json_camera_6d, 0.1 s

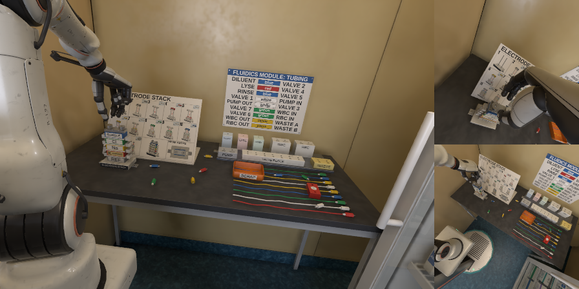R -414 -119 903, -10 92 39, 25 -36 90, 38, tips 21 37 176, 34 96 178, 9 96 178, -14 57 94, -30 56 84. Base. Camera 500, 9 -92 -39
{"arm": {"position": [-0.414, -0.119, 0.903], "rotation": [-0.965, -0.184, 0.189, 0.245, -0.358, 0.901], "gripper": 0.038, "thumb": [0.021, 0.037, 0.176], "index": [0.034, 0.096, 0.178], "middle": [0.009, 0.096, 0.178], "ring": [-0.014, 0.057, 0.094], "little": [-0.030, 0.056, 0.084]}, "base": [0.000, 0.000, 0.000]}

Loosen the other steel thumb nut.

{"arm": {"position": [-0.419, -0.118, 0.905], "rotation": [-0.861, -0.267, 0.432, 0.500, -0.298, 0.813], "gripper": 0.038, "thumb": [0.021, 0.037, 0.176], "index": [0.034, 0.096, 0.178], "middle": [0.009, 0.096, 0.178], "ring": [-0.014, 0.057, 0.093], "little": [-0.030, 0.056, 0.084]}, "base": [0.000, 0.000, 0.000]}
